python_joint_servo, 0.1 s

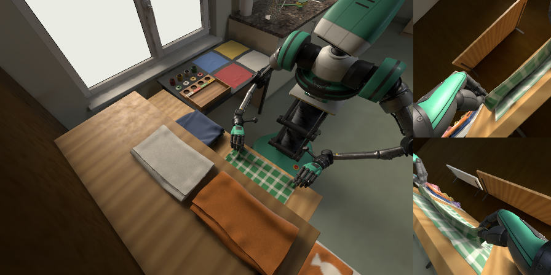R joints 5 31 -13 101 -68 21 96, 546 -145 47, 61 46 -65, 52 39 76, 0, tips 17 52 123, 22 63 126, 3 45 125, -13 47 121, -28 49 109. L joints 42 61 -85 112 -70 -59 118, 515 178 50, 85 -6 -53, -51 22 -83, 0, tips 13 -49 122, 22 -52 126, 2 -51 128, -12 -47 122, -28 -49 109. Torso joints 223. Base. Camera 1042 139 949, -39 -43 -81, -69 72 -6
right.servo_j([0.084, 0.538, -0.222, 1.756, -1.182, 0.367, 1.679])
right.gripper.move(0.000)
right.move_thumb(0.017, 0.052, 0.123)
right.move_index(0.022, 0.063, 0.126)
right.move_middle(0.003, 0.045, 0.125)
right.move_ring(-0.013, 0.047, 0.121)
right.move_little(-0.028, 0.049, 0.109)
left.servo_j([0.741, 1.065, -1.481, 1.954, -1.225, -1.032, 2.060])
left.gripper.move(0.000)
left.move_thumb(0.013, -0.049, 0.122)
left.move_index(0.022, -0.052, 0.126)
left.move_middle(0.002, -0.051, 0.128)
left.move_ring(-0.012, -0.047, 0.122)
left.move_little(-0.028, -0.049, 0.109)
torso.move(0.223)
base.move(0.000, 0.000, 0.000)

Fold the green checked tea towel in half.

right.servo_j([0.071, 0.534, -0.219, 1.754, -1.180, 0.370, 1.662])
right.move_thumb(0.018, 0.067, 0.116)
right.move_index(0.020, 0.049, 0.121)
right.move_middle(0.005, 0.040, 0.122)
right.move_ring(-0.013, 0.047, 0.122)
left.servo_j([0.730, 1.064, -1.485, 1.952, -1.228, -1.035, 2.066])
left.move_thumb(0.017, -0.062, 0.116)
left.move_index(0.020, -0.037, 0.120)
left.move_middle(0.005, -0.041, 0.122)
left.move_little(-0.028, -0.050, 0.109)
